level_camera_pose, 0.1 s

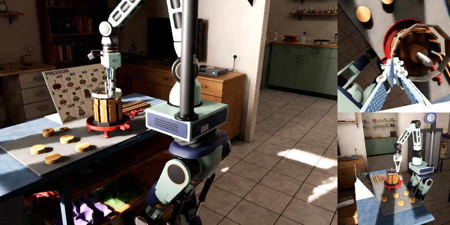R -256 341 1254, -2 100 2, -52 -3 85, 3. Base. Camera 1363, 0 33 94, 100 -1 0
R436585563498600502448497585003 B500500500

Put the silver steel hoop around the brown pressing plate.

R436587563498600502448497585000
